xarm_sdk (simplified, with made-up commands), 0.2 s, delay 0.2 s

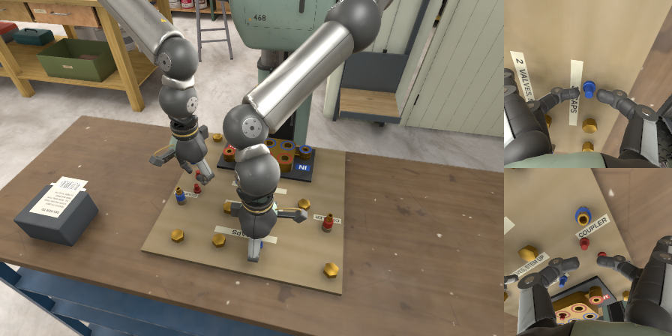R 544 -137 64, -2 -3 -100, -46 -88 3, 24, tips 0 -22 128, 23 101 131, 0 20 131, -23 103 129. L 672 59 25, -3 -1 -100, 100 6 -3, 23, tips 0 21 129, 23 -102 129, 0 -19 131, -23 -102 129. Base. Camera 1013 140 618, -68 -18 -71, -24 97 -2
right.set_servo_cartesian([544.1, -136.8, 63.9, 178.0, 0.5, -27.7])
right.set_gripper_position(160)
right.move_thumb(0.0, -21.5, 128.5)
right.move_index(23.0, 100.7, 130.9)
right.move_middle(0.0, 19.9, 130.6)
right.move_ring(-23.0, 102.6, 129.1)
left.set_servo_cartesian([672.0, 59.0, 25.3, -178.2, 0.2, 93.6])
left.set_gripper_position(157)
left.move_thumb(0.0, 21.4, 128.6)
left.move_index(23.0, -102.2, 129.2)
left.move_middle(0.0, -19.5, 130.8)
left.move_ring(-23.0, -102.2, 129.2)
base.move(0.0, 0.0, 0.0)

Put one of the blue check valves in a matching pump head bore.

right.set_servo_cartesian([545.4, -138.5, 55.9, 177.9, 0.4, -28.8])
right.set_gripper_position(164)
right.move_thumb(0.0, -21.4, 128.5)
right.move_index(23.0, 103.6, 128.0)
right.move_middle(0.0, 20.2, 130.7)
right.move_ring(-23.0, 102.2, 129.5)
left.set_servo_cartesian([671.9, 59.0, 25.3, -178.2, 0.3, 93.6])
left.set_gripper_position(160)
left.move_thumb(0.0, 21.3, 128.6)
left.move_index(23.0, -101.5, 129.9)
left.move_middle(0.0, -19.6, 130.7)
left.move_ring(-23.0, -101.8, 129.7)
